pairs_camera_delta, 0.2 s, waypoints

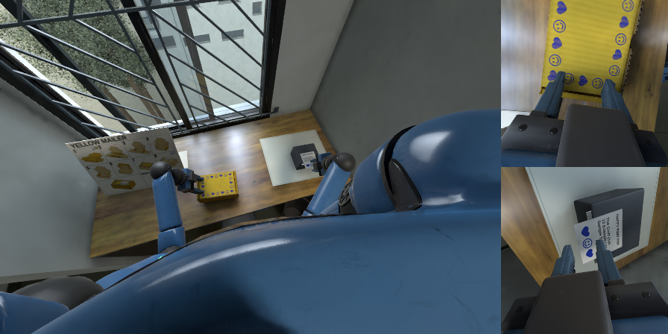R 313 -8 838, -9 3 100, -19 -98 2, 34. L -243 92 836, 42 34 84, 15 89 -43, 55. Base. Camera 865, 0 -45 -89

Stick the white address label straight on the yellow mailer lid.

R: position x=-1 y=-5 z=+29 rotation rx=-0.3 ry=+0.0 rz=+0.9 | L: position x=+1 y=+2 z=+3 rotation rx=-1.0 ry=-0.4 rz=+0.2 grip=+1 | base forward=+0 left=+0 turn_left=+0.0
